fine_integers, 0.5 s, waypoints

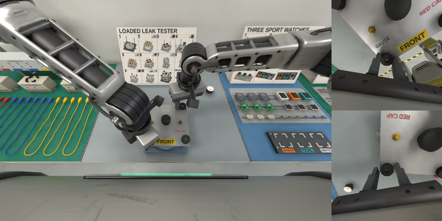R 370 -71 144, 1 0 -100, -29 96 0, 40. L 229 70 143, 0 0 -100, -76 -64 0, 28. Base. Head 0 58. Camera 109 0 523, 53 0 -85, 0 -100 0
36984,-7057,14396,-4560,31017,-4,4030,22926,6984,14332,-28478,13230,44,2827,0,0,0,1,10118

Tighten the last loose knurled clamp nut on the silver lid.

36942,-7128,14393,-14761,27659,-53,1730,22927,6984,14336,-22376,22036,40,4027,12,0,-1,19,10117
